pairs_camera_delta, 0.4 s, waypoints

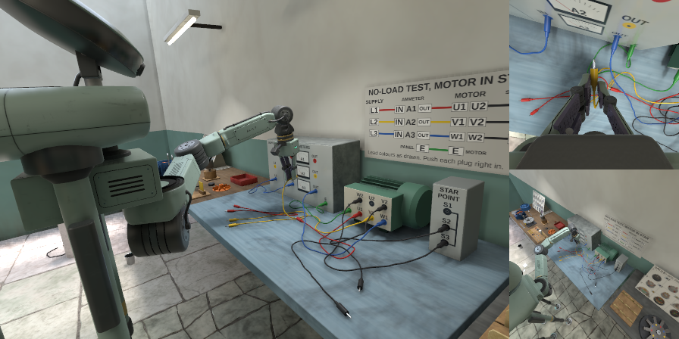R 148 23 1070, 19 92 33, 70 10 -70, 11. Base. Camera 437, -8 -97 -23

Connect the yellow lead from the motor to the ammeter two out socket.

position x=+41 y=-7 z=-7 rotation rx=+1.0 ry=+12.8 rz=+3.1 grip=-11 | base forward=+0 left=+0 turn_left=+0.0
